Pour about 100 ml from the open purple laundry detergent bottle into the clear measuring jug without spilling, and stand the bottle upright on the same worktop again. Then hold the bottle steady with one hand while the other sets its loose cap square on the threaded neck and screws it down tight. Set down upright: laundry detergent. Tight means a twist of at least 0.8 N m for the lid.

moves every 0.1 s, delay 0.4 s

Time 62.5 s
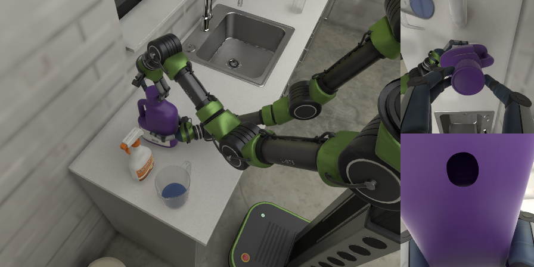C556 R469734421408504538538500592085t500448644i512550646m488550647e596680405 L468689422500600500417500556049t500536645i512470646m488469646e538662351

Lt500505500i500492500m500494500
Lt500503500i500492500
Lt500501501i500494500
Li500498500
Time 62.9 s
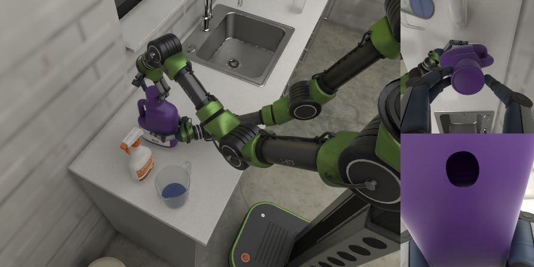C556 R469734421408504538538500592085t500448644i512550646m488550647e596680405 L468689422500600500417500556055t500538645i512467647m488466647e538662351

hold
L502499498500490500500t500499500i500501500
L502499498500472500500
L502499498500456500500
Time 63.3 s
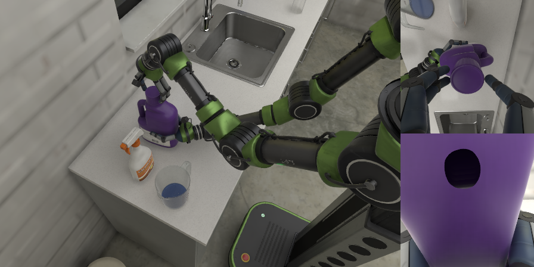C556 R469735421408504538538500592085t500448644i512550646m488550647e596680405 L468689422500600500417500557064t500541645i512460647m488461647e538662351

L502499499500446500500
L502498500500442501500
L501498500499440501500
L501498500499439501500
